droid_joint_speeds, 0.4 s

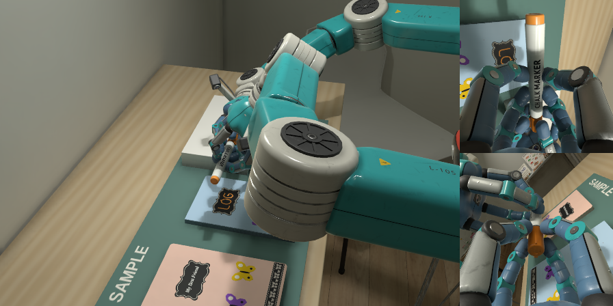R joints 81 40 -91 72 22 50 -118, 531 15 134, -8 100 -1, 0 -1 -100, 15, tips 0 -15 124, 15 0 124, 0 14 123, -15 0 123. L joints 98 39 -77 102 -110 85 134, 526 73 138, 50 3 -87, 56 75 35, 17, tips 0 14 122, 16 0 121, 0 -16 122, -15 0 122. Torso joints 363. Camera 297 727 625, 26 -78 -57, -95 -32 0

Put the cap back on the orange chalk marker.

[0.00, 0.00, 0.00, 0.00, 0.00, 0.00, 0.00, 0.93, 0.000, 0.007, -0.007, -0.015, 0.000, -0.010, 0.000, -0.016, -0.010, 0.018, 0.000, -0.008, 0.00, 0.00, 0.00, 0.00, 0.00, 0.00, 0.00, 0.99, 0.000, 0.002, 0.003, 0.004, 0.003, 0.004, 0.000, -0.001, 0.003, -0.002, 0.000, 0.003, 0.000]
